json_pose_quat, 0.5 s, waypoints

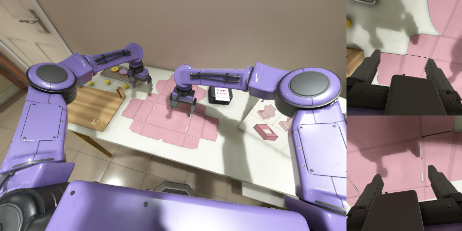R 524 13 82, 0 0 -100, -17 -99 0, 94. L 646 257 82, 0 0 -100, -17 -98 0, 94. Base. Head 7 56. Camera 120 9 617, 55 7 -83, 12 -99 0
{"right": {"position": [0.524, 0.013, 0.082], "rotation": [0.001, 0.996, -0.084, 0.000], "gripper": 0.094}, "left": {"position": [0.646, 0.257, 0.082], "rotation": [0.001, 0.996, -0.087, -0.001], "gripper": 0.094}, "base": [0.000, 0.000, 0.000], "head": [0.125, 0.984]}

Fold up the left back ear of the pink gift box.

{"right": {"position": [0.522, 0.014, 0.022], "rotation": [0.001, 0.996, -0.089, 0.000]}, "left": {"position": [0.645, 0.263, 0.035], "rotation": [-0.004, 0.996, -0.087, -0.002], "gripper": 0.014}}
